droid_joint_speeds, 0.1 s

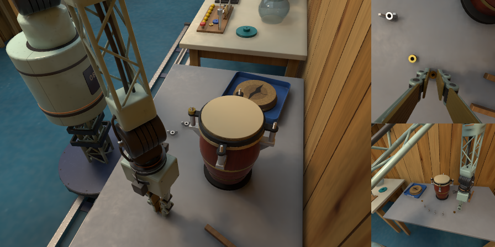R joints 46 56 114 0 10 67, 505 -498 705, 0 0 -100, 92 -40 0, 19. Torso joints 143. Base. Camera 678 -870 1470, -13 68 -72, 99 13 -7

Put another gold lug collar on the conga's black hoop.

[-0.02, -0.26, 0.00, 0.00, 0.27, -0.32, 0.93, 0.001, 0.000, 0.000, 0.00]
